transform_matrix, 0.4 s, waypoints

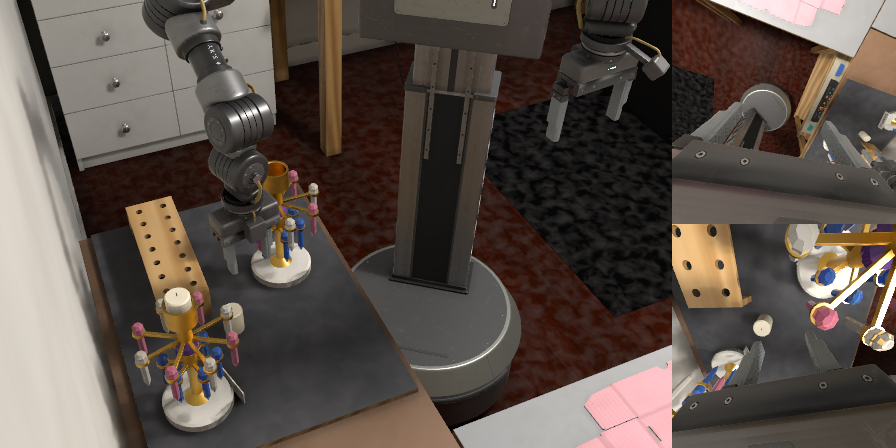R 571 -266 164, 0 0 -100, -76 65 1, 58. L 419 249 441, 0 0 -100, 67 -74 0, 110. Base. Camera 1465 125 1116, -72 -19 -67, -25 97 0
right matrix: -0.648 -0.762 -0.005 0.571 -0.762 0.648 0.003 -0.266 0.001 0.005 -1.000 0.164; gripper: 0.058
left matrix: 0.739 0.674 -0.002 0.419 0.674 -0.739 0.000 0.249 -0.002 -0.001 -1.000 0.441; gripper: 0.110
base: 0.000 0.000 0.000

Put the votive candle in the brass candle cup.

right matrix: -0.648 -0.761 0.004 0.614 -0.761 0.648 0.003 -0.293 -0.005 -0.001 -1.000 0.078
left matrix: 0.739 0.674 -0.001 0.419 0.674 -0.739 0.000 0.249 -0.001 0.000 -1.000 0.443
